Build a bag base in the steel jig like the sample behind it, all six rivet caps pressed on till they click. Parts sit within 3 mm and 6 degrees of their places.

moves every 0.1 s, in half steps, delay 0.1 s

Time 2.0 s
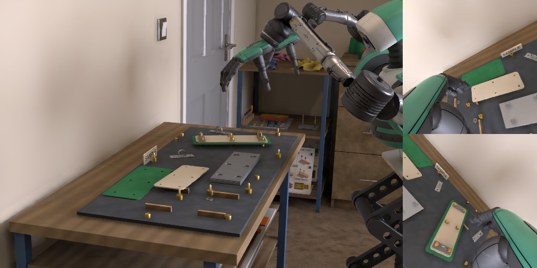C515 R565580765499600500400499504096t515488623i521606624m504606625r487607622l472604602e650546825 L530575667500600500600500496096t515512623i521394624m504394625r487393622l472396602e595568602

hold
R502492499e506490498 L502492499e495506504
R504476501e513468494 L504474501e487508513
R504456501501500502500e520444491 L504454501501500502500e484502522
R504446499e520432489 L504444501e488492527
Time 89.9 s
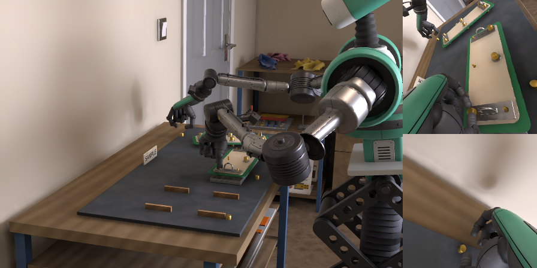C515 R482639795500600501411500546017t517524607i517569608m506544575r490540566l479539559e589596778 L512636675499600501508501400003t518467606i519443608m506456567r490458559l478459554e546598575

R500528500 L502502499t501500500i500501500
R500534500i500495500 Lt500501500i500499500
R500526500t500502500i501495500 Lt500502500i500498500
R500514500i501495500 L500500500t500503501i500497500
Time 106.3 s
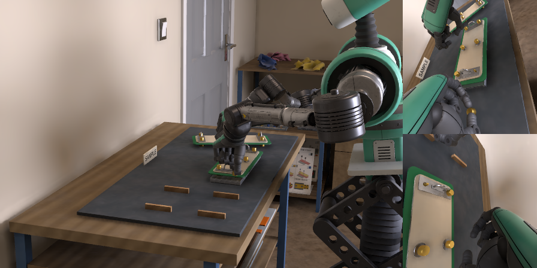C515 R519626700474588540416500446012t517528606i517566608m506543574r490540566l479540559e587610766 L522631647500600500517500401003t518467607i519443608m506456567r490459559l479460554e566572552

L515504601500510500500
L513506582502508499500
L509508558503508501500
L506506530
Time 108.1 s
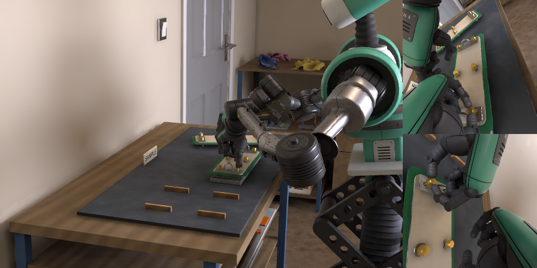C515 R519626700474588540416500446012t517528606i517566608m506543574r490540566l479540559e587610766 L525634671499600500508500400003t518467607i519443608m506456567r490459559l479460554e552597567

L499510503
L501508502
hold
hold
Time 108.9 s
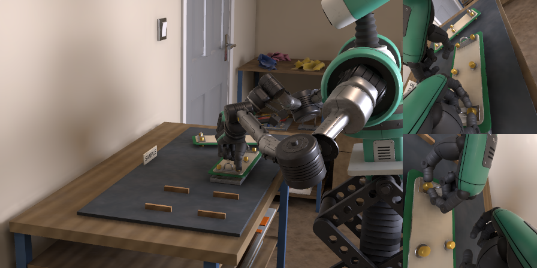C515 R519626700478591534416499446008t517531607i518563608m506543574r490540566l479540559e588610767 L525636671499600501508501400002t518467607i519443608m506456567r490459559l479460554e553597568

R497520505452500470500t500502500i500495500 Lt500502500i500498500
R496518506458500474500i500495500 L500498500t500503501i500497500
R497514505470500480500t500502500i501495500 L500494500t500504500i500497500
R499506503484500491500t500503500i501495500 L502482499i499495500m500500503r500500502l500500502
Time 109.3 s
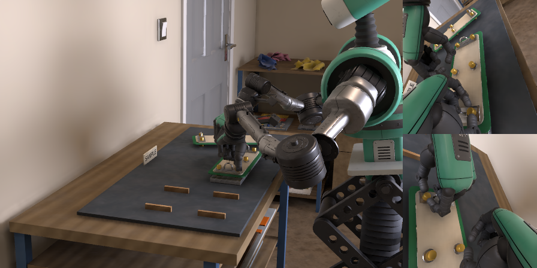C515 R520631700496600505416499446002t517534607i518558608m506543574r490540566l479540559e594613769 L525636671499600500508500400006t518469607i519440608m506456567r490459559l479460554e553597568

Rt500503500i501495500 L502472499t500501500m500500505r500501505l500501504
Rt500503500i500495500 L501474497m500500505
R500500500500500500500t500503500 L501482497m500500504r500500504
Rt500503500 Lr500500502l500500502
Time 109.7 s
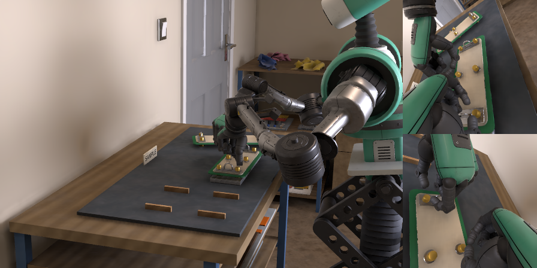C515 R520631700499600500416499446000t517538607i519552609m506543574r490540566l479540559e595613770 L525631670499600500508500400010t518471607i518436608m506456573r490460564l478461558e552596567

Rt500504499i500499499 L500496500r500500502
Rt500505499
Rt501502498i501497498
Rm500500498r500501498l500500498 L500500500t499497500i500503500
R500502500m500500497r500500497 L500502500t499495500i500505500
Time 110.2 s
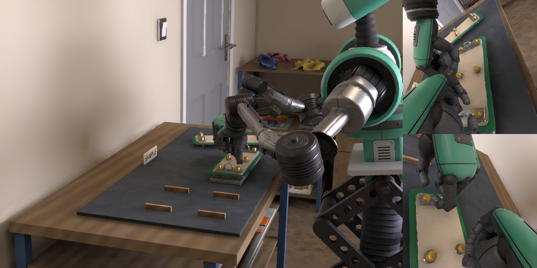C515 R520631700499600500416499446000t518540606i520551608m506543574r490540565l479540559e595614770 L525631670499600500508500400009t518471607i518436608m506456574r490460566l478461559e552596567

Rt500502499m500500497r500500497l500500497 Li501505500
R500504500m500500497r500500497 L500504500t500497500i501505500
R500504500m500500497r500501498l500500498 L500504500t500498500i500505500
R500506500r500501498 L500506500t500498500i500505500
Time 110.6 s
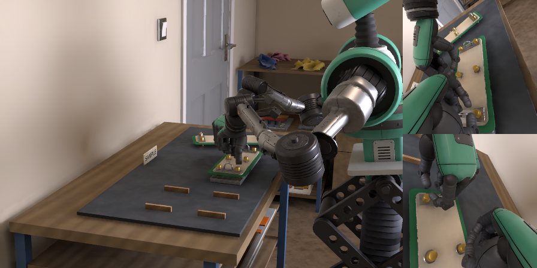C515 R519632700499600500416499446000t518539606i520551608m506543570r490540562l479540556e596614770 L525632670499600500508500400002t517466607i519442608m506456574r490460566l478461559e552596567

R501506502 L500506500t500498500i500505500
R501506502 L500506500t501497499i501505499
R502504499 L500504500t500497499
R501504497 L500504500t500497500
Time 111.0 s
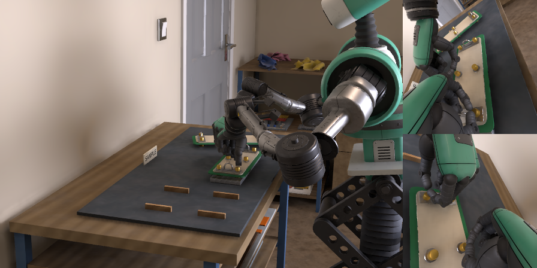C515 R520633700499600500416499446000t517539606i520551608m506543568r490541561l478540555e596614770 L525633670499600500508500400000t518463606i519448608m507456574r490460566l478461559e552596567

R500504500t500501499 L500504500t500496500
R500510500 L500510500t500496500
R500516500 L500516500t500498500
R500522500 L503522501t500498498i500503498m500500499r500500499l501500499
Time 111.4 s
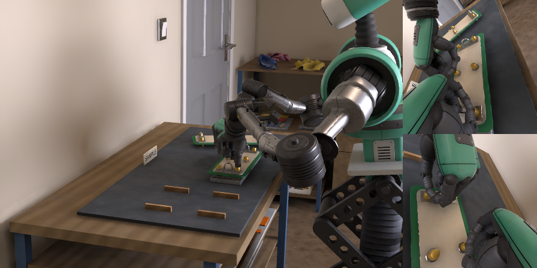C515 R520635700499600500416499446000t517539606i520551608m506543568r490541561l478540555e597614770 L525635670499600500507500400000t517460607i519448608m507456574r490460566l478461559e552597567

R500524500i500499499 L502524499m500500497r500500497l501500498
R503530501t501507497i501495497 L501530497t502489493i502512493
R501536502t503517491i503485491 L499534498t504479487i504519487m500500497r500500497l500500497
Rt505525483i505478483m500501498r500501498l500501499 L497534499t505474482i505523482m500500497r500500497
